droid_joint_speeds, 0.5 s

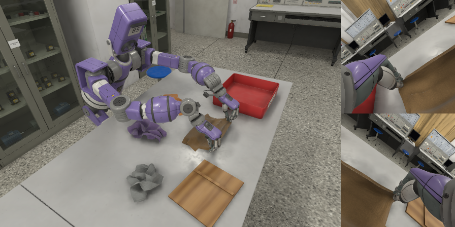R joints 120 26 -77 58 57 -60 35, 767 -167 842, 8 0 -100, 100 1 8, 0, tips 16 39 125, 22 50 126, 6 49 125, -12 47 122. L joints 121 15 -80 56 52 -64 46, 761 65 841, 8 0 -100, -100 -1 -8, 0, tips 16 -38 126, 21 -51 126, 6 -49 125, -12 -47 122. Torso joints 261. Base. Camera 1009 -853 1543, -45 67 -59, 84 54 -4

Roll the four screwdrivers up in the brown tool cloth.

[0.01, 0.17, 0.02, 0.38, -0.16, -0.03, 0.22, 1.00, 0.000, 0.000, 0.000, 0.000, 0.000, 0.000, 0.000, 0.000, 0.000, 0.000, 0.000, 0.000, 0.02, 0.16, 0.01, 0.39, -0.16, -0.07, 0.22, 1.00, 0.000, 0.000, 0.000, 0.000, 0.000, 0.000, 0.000, 0.000, 0.000, 0.000, 0.000, 0.000, 0.000, 0.000, 0.000, 0.000]
